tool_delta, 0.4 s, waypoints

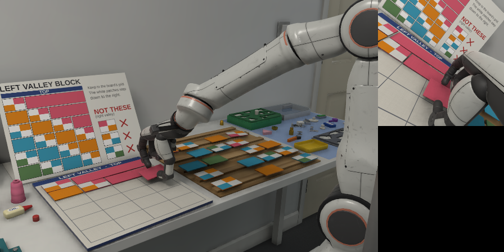R -91 452 992, -7 99 10, -61 -13 78, 26, tips 24 33 155, 24 98 157, 9 63 92, -14 60 81, -31 59 74. Base. Camera 479, 1 30 96, 100 -2 0

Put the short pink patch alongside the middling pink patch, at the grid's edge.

R500500505500500500485t500505498i501495498m500500501r500500500l501499501
